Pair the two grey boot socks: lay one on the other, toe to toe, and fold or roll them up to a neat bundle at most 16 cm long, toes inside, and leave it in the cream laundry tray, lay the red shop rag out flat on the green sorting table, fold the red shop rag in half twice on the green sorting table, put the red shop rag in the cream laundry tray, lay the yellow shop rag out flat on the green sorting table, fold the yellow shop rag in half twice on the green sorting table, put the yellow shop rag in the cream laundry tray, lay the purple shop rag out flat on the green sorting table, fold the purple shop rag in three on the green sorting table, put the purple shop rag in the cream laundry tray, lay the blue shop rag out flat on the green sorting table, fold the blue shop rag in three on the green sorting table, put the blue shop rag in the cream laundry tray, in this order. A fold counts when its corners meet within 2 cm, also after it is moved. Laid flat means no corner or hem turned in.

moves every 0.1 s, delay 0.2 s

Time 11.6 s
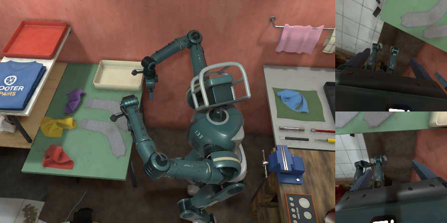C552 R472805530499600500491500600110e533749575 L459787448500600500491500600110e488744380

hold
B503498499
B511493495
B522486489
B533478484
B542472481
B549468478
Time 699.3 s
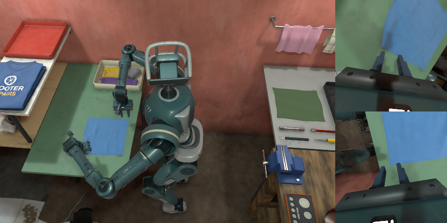C552 R431845516500600500400500499031e439784590 L382850459508592539595481526035e429804382

L498503500502486490500
L499502500502486490500
L499503500502487490500
L499503501502487490503
L499503501503486490500e501501499
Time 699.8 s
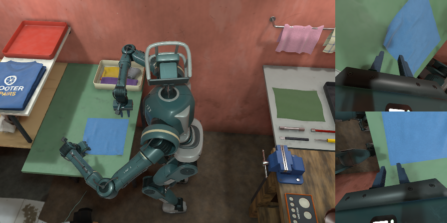C552 R431845516500600500400500499031e439784590 L381852459514588546580463547039e430806383

L499503500503486490500
L498503499502487490500
L498503500502487490504
L499503500502486490500
L499503500502486490500
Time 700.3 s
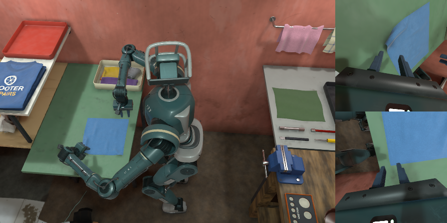C552 R431845516500600500400500499031e439784590 L380853459518582554558447562046e430807383

L499502500502487491500
L498502500502487491504
L498503500502486490500
L499503500503487490500
L500502500502492494500
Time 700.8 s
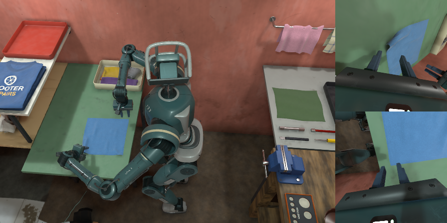C552 R431845516500600500400500499031e439784590 L380855459517577562530436571050e432809382

hold
hold
L500504502500507500500
L501507504500514500500
L502508506500517500500
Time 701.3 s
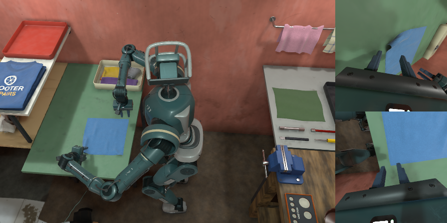C552 R431845516500600500400500499031e439784590 L380855459517574565519433572050e433810381

L502506506500516500500
L502504507500514500500
L502503508500510500500
L503501508500506501500
L504501509
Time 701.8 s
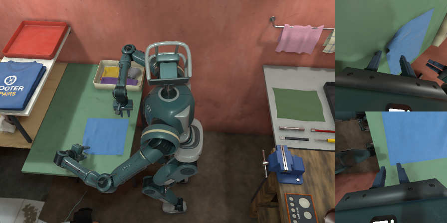C552 R431845516500600500400500499031e439784590 L380859462534574558537433564050e427811391

L504501510500500500500
L504501509
L501501506e498498502
L499501504
L495501504
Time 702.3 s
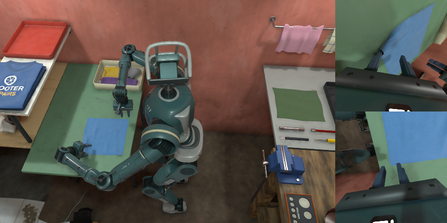C552 R431845516500600500400500499031e439784590 L382859466535574557540433563050e426812394

L492501503
L489501503
L487501502
hold
L496501501
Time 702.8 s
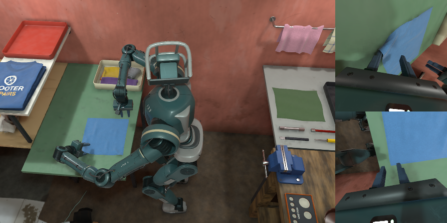C552 R431845516500600500400500499031e439784590 L379859467536574557539433563050e424811397

hold
hold
L495501495
L492501490
L491501487
L494501487
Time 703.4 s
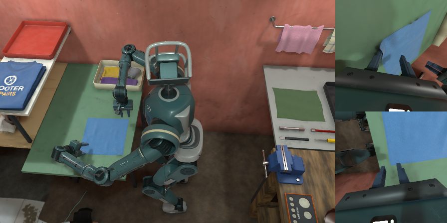C552 R431845516500600500400500499031e439784590 L377859467536574557540433563050e422810400

L496500489
L497499490
L499494491
L502488492
L505480494
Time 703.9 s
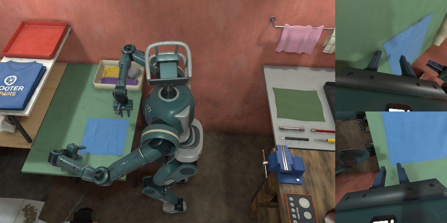C552 R431845516500600500400500499031e439784590 L374859461536574557539433563050e422809399

L507476495
L505482497
hold
hold
hold
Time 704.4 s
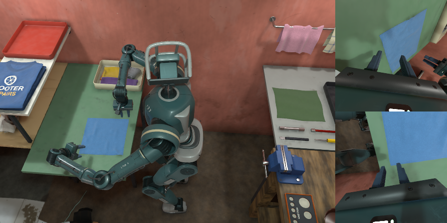C552 R431845516500600500400500499031e439784590 L376850458535574557540433563050e424807393

hold
L509497502498505505500
L517494503497510510497e505493485
L522492503496511513500
L521493503496511513500
L521494504496512512500
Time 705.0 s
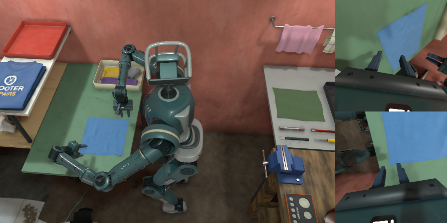C552 R431845516500600500400500499031e439784590 L380848459534578552549438561047e425805390

L522495505496512512497
L523496505496511512500
L522498505496511512500
L522498505496512512500
R500500500500500500503 L523499506496512512500
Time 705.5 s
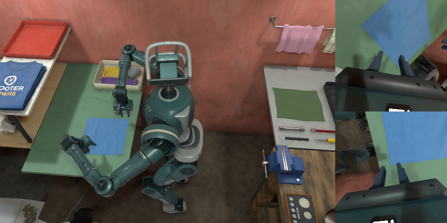C552 R431845516500600500400500499031e439784590 L392845461524589540573457553044e428803383

R500501500 L524500506495512510500
R500501500500501500500 L524501506494513508496
R499502499 L524501507493514506500
R498503498500501500500 L525502507492514506500
R498505498500502500500 L525503507492514506500
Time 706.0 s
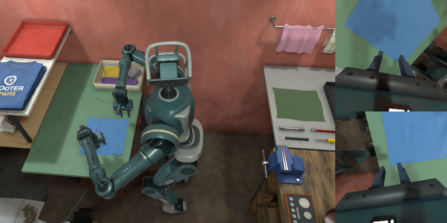C552 R431845516500600500400500500034e439784590 L404845464513595527590477537041e429801382

R498505498500502500503 L525504508493515506500
R498506497 L525505508493515506500
R497506497500501500500 L526506508492514506497e489498519
R497507497500502500500 L527507509492514506500
R497506497 L526508508493513505500
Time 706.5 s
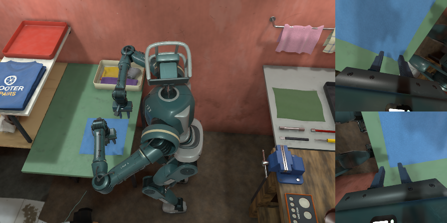C552 R430848514500600500400500502037e438785588 L417847468507599511599492514040e424801388

R498504498 L516505505496508503500
hold
L500500500500501500500
hold
L500500500500500500500
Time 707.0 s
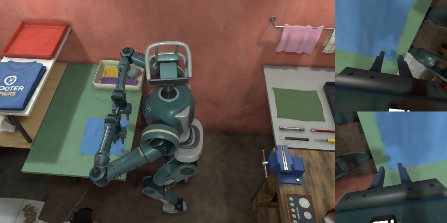C552 R429850513500600500400500504037e437787587 L427850471500600500600500496037e420802396

hold
hold
R501515498500500501500 L502515500500500501500
R502529497500500502500 L504529499500500502500
R502531497500501502500 L504531499500500502500
R501524497500501503500 L503524499500500502500
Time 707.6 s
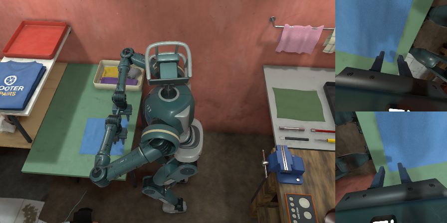C552 R430855513499600500400499504037e437788587 L428854471499600500600501496037e421803396

R500517498 L502518499500500502500
R500511499e499503498 L500512499
R500507500 L500507500
R499504500500500500494 L500504500500500500494
R498503500 L499502501
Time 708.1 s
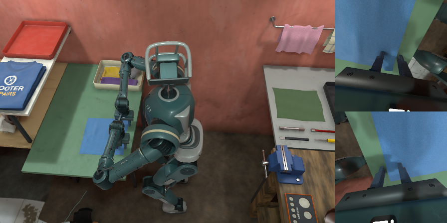C552 R430865512496600500400496505037e437794585 L429864471496600500600504496037e423809396

R497503500500500501490 L495502501500500501493
R494502501 L494502501
R494502501500500502494 L494502500500500502494
R493503501 L493502500
R494502501500500502495 L494502500500499502494
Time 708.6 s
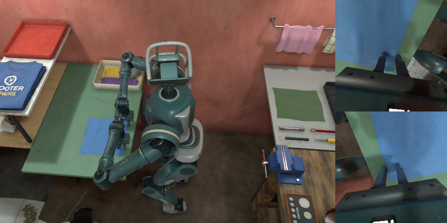C552 R429865512496600500400496504022e437794585 L429865471496600500600504495022e423809396

R493503501 L493502500500499503500
R494503501500501503494 L494502500500500503495
R493503501 L493502500500500503500
R494503501501500503496 L493502500500499503496
R493503501501500504500 L493502500500499504500
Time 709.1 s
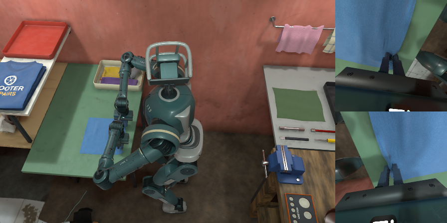C552 R428865512493600500400493504012e437794585 L427865471494600501600506495011e423809396

R493503501500500505495 L496502500500500504495
R493503501500501504495 L495502500
R494503501
hold
hold
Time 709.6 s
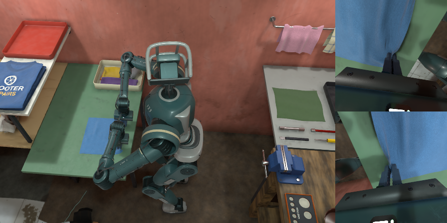C552 R427865512490599500401490504008e437794585 L426865471489599501599511495002e423808396

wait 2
R491489501500501499500 L493489500499499498500
R486475501500501495500 L487475500499499494500
R482469501500500491500 L483469501500500491500
R478471502500500490500 L479472501500500490500
R472478501499500489500 L473479502500500489500
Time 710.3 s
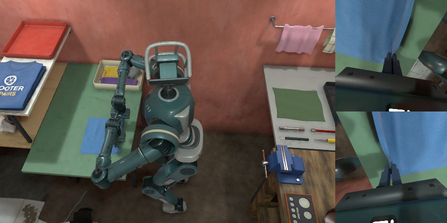C552 R423858512495600500400495505008e436791585 L422858471495600500600505496001e422806396

R468486501499500489500 L470487502499500488500
R467496502500500489500 L469497501499501489500
R467505502500500489500e489502482 L469505502500500489500
R470515501499500489500e488507478 L472514501500500489500
R473522501499500490500 L475521501499500489500
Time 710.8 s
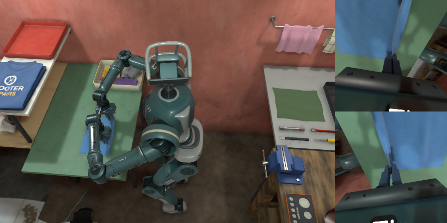C552 R407850513515599499401515505008e433787581 L407851472515599499599485495001e419800399

R480527501499500490500 L481526501499500490500
R485526501500500490500 L487525501500500491500
R492516501500500494500 L494516500500500494500
R497506500
L500500500
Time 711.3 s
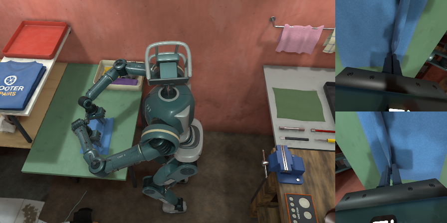C552 R396862513534594499406534504008e428794568 L396862473534594499594466496001e417804408

hold
hold
R507494500500500503500 L505494500500500503500
R513489500501500506500 L509489499500500506500
R513489500501500507500 L509490499500500507500e501492486
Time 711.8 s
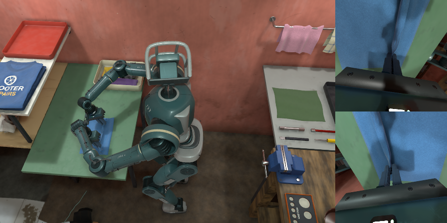C552 R396863513534594498406534504008e428795567 L396862473534594499594466496001e417805409

R509494500500500506500 L506495500501500505500
R504500500500500501500 L503500500500500500500
R500504499500500496500 L500503500500500496500
R497509499500500493500 L497509500499500493500
R496511500499500493500 L496512500499500493500
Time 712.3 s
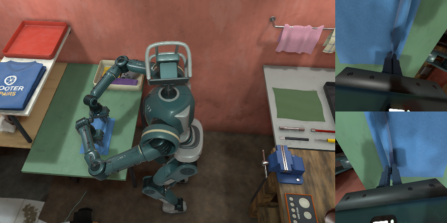C552 R401859513526596499404527504008e430792573 L400859472527596499596473496001e418803405

R497508501
R499503500500500498500 L500503500500500499500
hold
hold
hold
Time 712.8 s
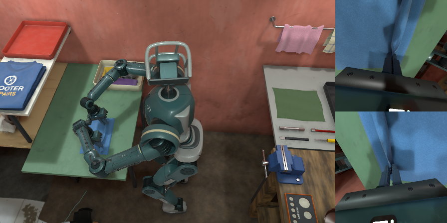C552 R400863513534594498406535504008e429795569 L399862472534594498594466496001e417805408

R499500500 L499500500
R494500501 L496500500
R488500501500500501505 L494500500500500500510
R488499501500500504500 L493499501500500504508
R492499500500500508505e500493504 L494498501501500507515
R495498500501501510500 L495498500501500509500
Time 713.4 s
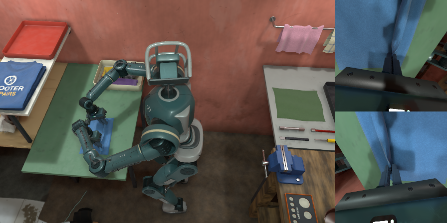C552 R397863514534594498406534504013e428795568 L397862472534594498594466496003e417805409

R496498500501500509509 L494499500500500510514
R495499500500500509500 L494499500500500510500
R495501501500500509509 L495500500501500509509
R495501501501500510500 L495500500501500509500
R495501500501500509500 L495501500501500509500
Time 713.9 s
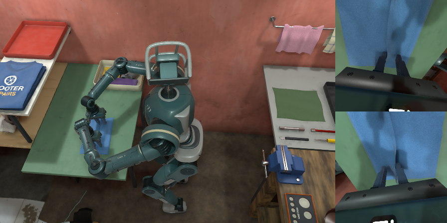C552 R394862514519598499402519504027e429792571 L394862473519598499598481496027e417803406

R497500500500500505500 L496500500500500506500
R499500500
hold
R500500500500500500500
hold
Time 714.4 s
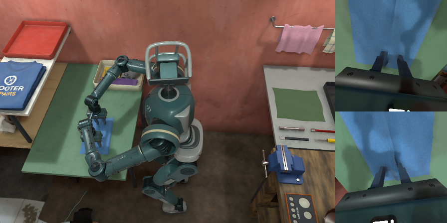C552 R392862514507600500400507504036e430791574 L392862473507600500600493495036e418803404

R500500500500500501500 L500500500500499501500
R500501500500499506500 L500501500500499505500
R500501500500498511500 L500502500501498511500
R500501499501497513500 L501502500501497514500
R500501499501497513500 L500501499500497513500
R499501499500498509500 L499501499500498508500
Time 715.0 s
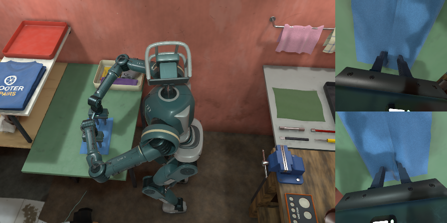C552 R392862514496600500400496502036e431791576 L392862473496600500600504498036e419803402

R497501500 L497501499
R494501500 L495501499
R491500500 L493500500500500500500
R489500500e496497494 L491500500
R488500499 L489500500
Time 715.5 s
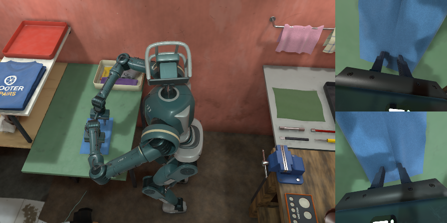C552 R390863513486599500401486500036e432791578 L391863472486599500599514500036e419803400

R486500499 L488500500e497495504
R485501501 L487500501
R485501501 L487500501
R486500500 L487500501
R486498501500500498500 L486498501500500497500
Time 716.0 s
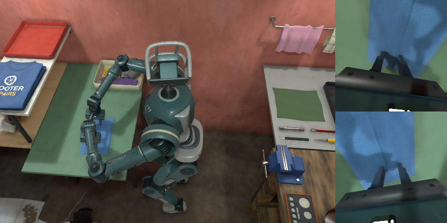C552 R383863514486599500401486500036e430790575 L385863472486599500599514500036e418802402

R486495502500500495500 L486495501500500494500
R486491502500500492500 L485491502500500493500
R486486503500500492500 L484486502500500492500
R485482504500500492500 L483482503500500492500
R486482504500500492500 L484481502500500492500
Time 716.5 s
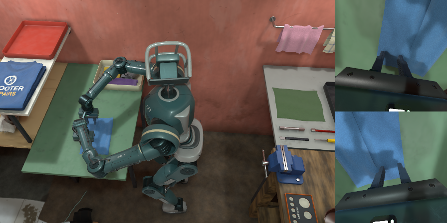C552 R375860514495600500400495500036e428790569 L377860473495600500600505500036e417800406

R491488502500500495500 L490487502500500495500
hold
L500500500
hold
hold
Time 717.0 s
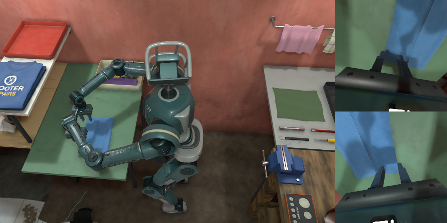C552 R371854515504600500400504500036e425788563 L371854474504600500600496500036e414797413

hold
R499513500 L498513500
R497525500 L497525500
R498526500 L498526500
R499518500 L499518499
R500511500 L500511500
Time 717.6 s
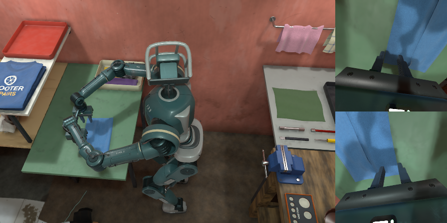C552 R370860515504600500400504500036e425791562 L371859474504600500600496500036e415799414

R500507500e499500498 L500508500500500500497
R500504500 L500504500
R501504500500500499494 L501503500500500499496
R502503500 L502503500
R504504500500500498489 L504503500500500498495
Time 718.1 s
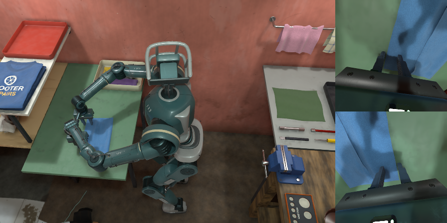C552 R370865516503600500400503500035e425793561 L370865474503600500600497500033e415802415

R506503499 L505503500
R506503499500500498494 L506503500500501498495
R506503500 L506503500
R505503500500500497495 L505503500500500497494
R505503500 L505503500
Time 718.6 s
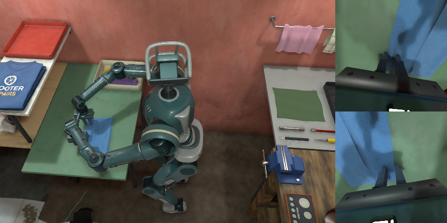C552 R371865515504600500400504500019e425793561 L371865474504600500600496500020e415802414

R505503500500500497496 L505503499499500497495
R506503500500500497500 L506503499499500497500
R506503500500500497497 L506503500500500496497
R506504500500500496500 L506503500500500495500
R505503500500500495495 L504503500500500496500
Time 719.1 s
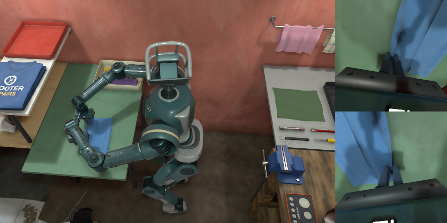C552 R372865515507600500400507500011e425793561 L373865474507600500600493500009e415802415

L504503499500500497495
hold
hold
hold
R510488500500500503500 L509488499499500503500e500492488
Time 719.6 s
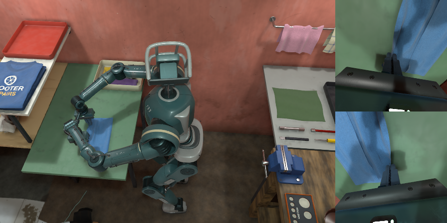C552 R373865515511599500401511500002e425794560 L374864474511599501599489500002e415802415

R518474500500500507500 L517473499499500508500e500486477
R523467501501500511500 L523466499500500511500e502484471
R527473500501500513500 L528472499501500512500
R531484499500500513500 L531484498501500513500
R534495499500500513500 L533494498500500513500
